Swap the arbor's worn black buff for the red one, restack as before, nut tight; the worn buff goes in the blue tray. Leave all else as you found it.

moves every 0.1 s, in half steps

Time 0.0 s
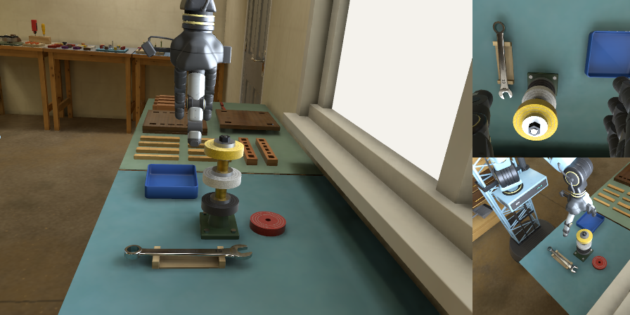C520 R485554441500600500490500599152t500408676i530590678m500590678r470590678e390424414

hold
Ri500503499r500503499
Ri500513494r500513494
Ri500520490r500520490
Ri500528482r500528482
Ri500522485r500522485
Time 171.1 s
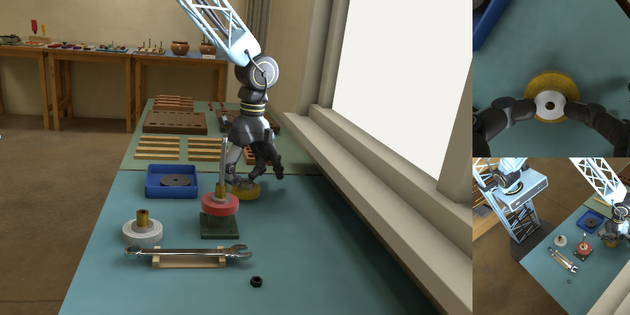C520 R516600478500600500569500572032t500470658i530605671m500525660r470606671e433458447

R500494500i500493504r500493504
R500484500
R500472500i500496502r500495503
R500454497
R499440496
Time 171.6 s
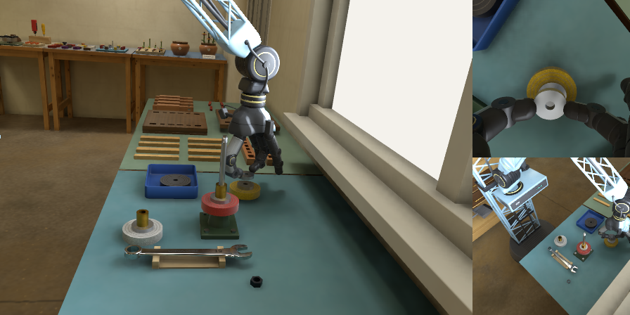C520 R516594478500600500569500572032t500470659i530598675m500525660r470599675e431455446

R493422490i500498501r500499500
R487412482
R489408472
R492412464r500498501
R489416451
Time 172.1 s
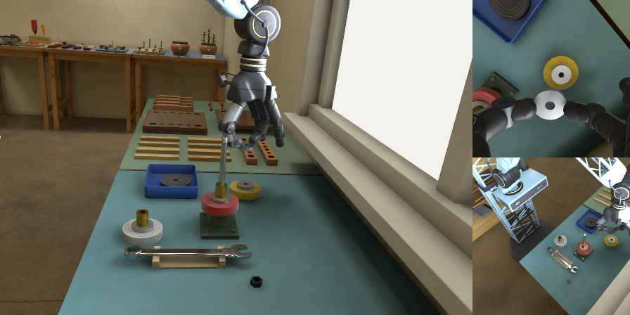C520 R514572472501600500569500572032t500470659i530597676m500525660r470597675e421444441

R479418438
R473422425
R471432416
R470446409
R467452406
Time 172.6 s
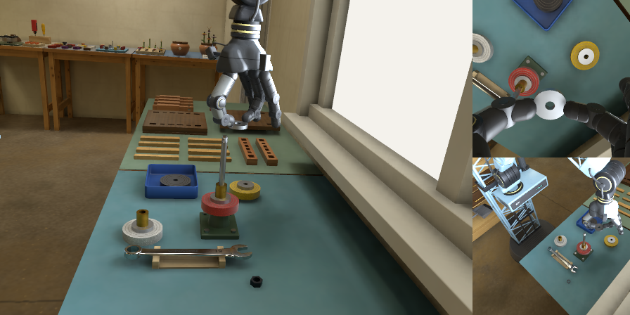C520 R507555452501600500569500572032t500470659i530597676m500525660r470596676e408433431

R467458406
R469466415
R477492438
R486516464
R496522487
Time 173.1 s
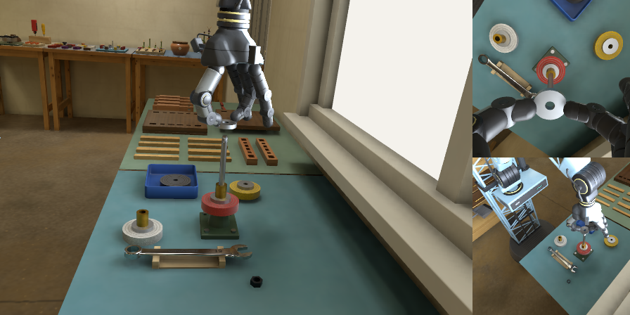C520 R501552436500600500569500572032t500470659i530597676m500525660r470596676e400428424

hold
hold
hold
R500500500
R500504500
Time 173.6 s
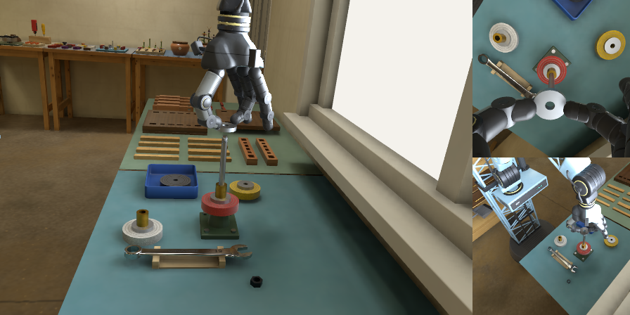C520 R501553436500600500569500572032t500470659i530597676m500525660r470596676e400428424

R500512503
R500518503
R501518501
R500514500
R500512500
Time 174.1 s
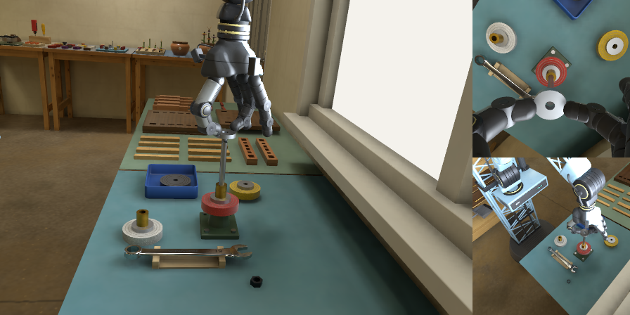C520 R501557436500600500569500572032t500470659i530597676m500525660r470596676e402429424

R500508500
R500504500
hold
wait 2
R500504500
R500508500
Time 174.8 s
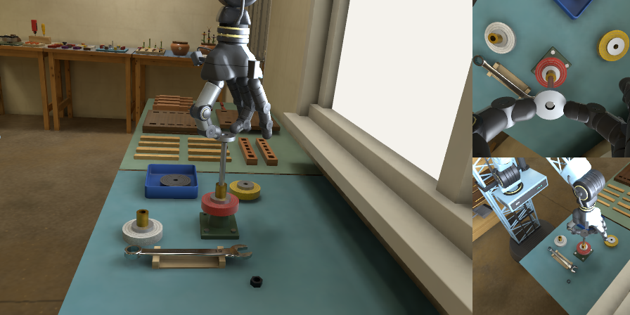C520 R501558436500600500569500572032t500470659i530597676m500525660r470596676e403430424

R500510500
R500508500
hold
R499502499
R499502499
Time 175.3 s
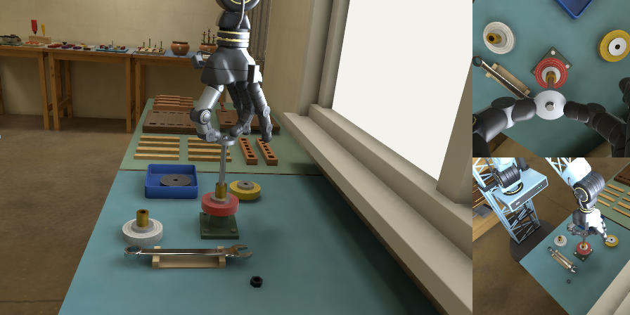C520 R501560436500600500569500572032t500470659i530597676m500525660r470596676e403430424

hold
R500502500
hold
R500504500
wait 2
R500500500
R501496501
R500498503
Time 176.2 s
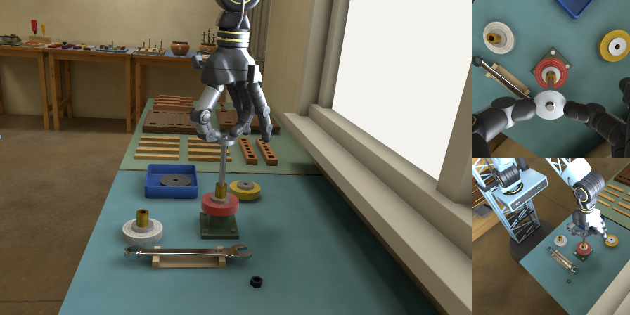C520 R501560436500600500569500572032t500470659i530597676m500525660r470596676e403430424

hold
hold
R501500499
R501502499
R503502497
hold
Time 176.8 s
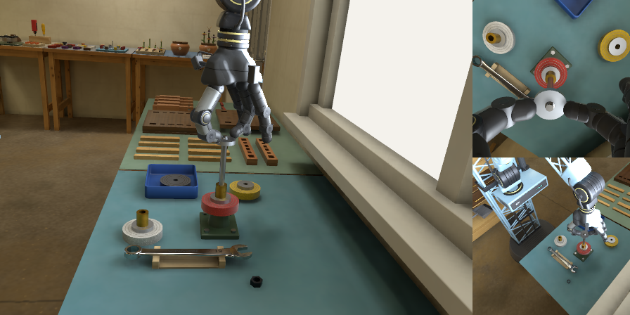C520 R501560436500600500569500572032t500470659i530597676m500525660r470596676e404430424

R499500499
R499500501
R497500503
R499500501
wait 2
R500502500
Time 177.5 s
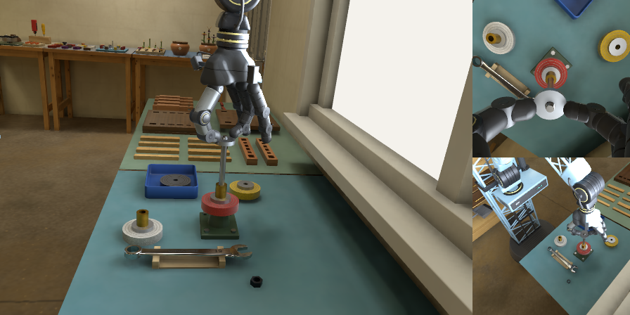C520 R501560437500600500569500572032t500470659i530597676m500525660r470596676e404430424

hold
hold
hold
R501508499
R501520499
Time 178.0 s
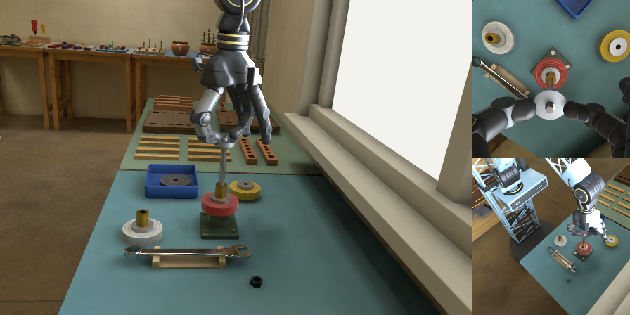C520 R501561437500600500569500572032t500470659i530597676m500525660r470596676e404430424

R500540500
R499552499
R500560500
R500560500
R499558501
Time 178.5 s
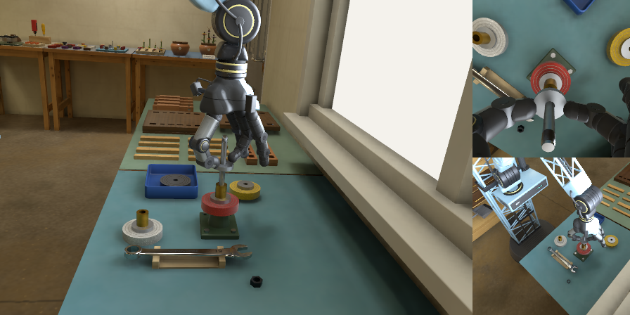C520 R501575437500600500569500572032t500470659i530597676m500525660r470596676e410434425

R497556500
R499542499
R500528500
R500512500
hold
